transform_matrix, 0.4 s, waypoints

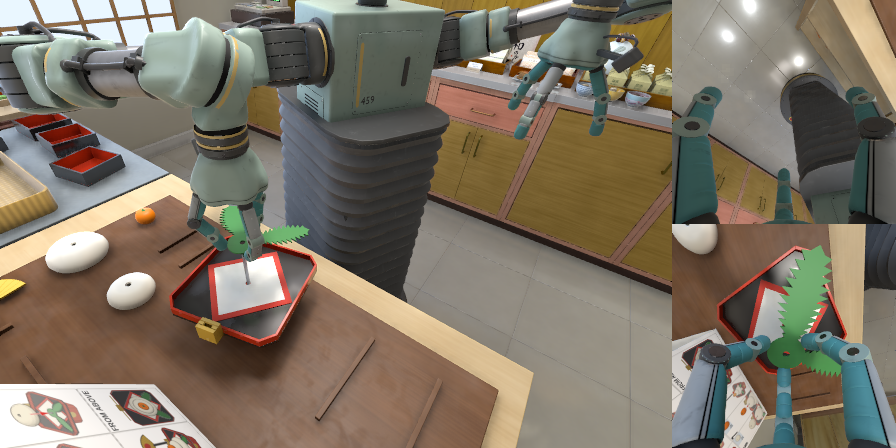R 322 -407 178, 0 0 -100, 36 93 0, 42, tips 0 -26 146, 27 15 146, -25 15 147. L 402 115 311, 0 0 -100, 20 -98 0, 142, tips 0 82 147, 71 -41 147, -71 -41 147. Base. Camera 702 -480 515, -66 41 -63, 50 87 5
right matrix: -0.932 0.362 -0.004 0.322 0.362 0.932 -0.002 -0.407 0.003 -0.003 -1.000 0.178; gripper: 0.042; thumb: 0.000 -0.026 0.146; index: 0.027 0.015 0.146; middle: -0.025 0.015 0.147
left matrix: 0.980 0.198 0.003 0.402 0.198 -0.980 -0.001 0.115 0.003 0.002 -1.000 0.311; gripper: 0.142; thumb: 0.000 0.082 0.147; index: 0.071 -0.041 0.147; middle: -0.071 -0.041 0.147
base: 0.000 0.000 0.000

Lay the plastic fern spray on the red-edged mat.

right matrix: -0.922 0.388 -0.005 0.322 0.388 0.922 -0.001 -0.408 0.004 -0.003 -1.000 0.163; gripper: 0.038; thumb: 0.000 -0.025 0.146; index: 0.025 0.014 0.146; middle: -0.024 0.014 0.146
left matrix: 0.980 0.198 0.003 0.402 0.198 -0.980 -0.002 0.115 0.003 0.002 -1.000 0.311
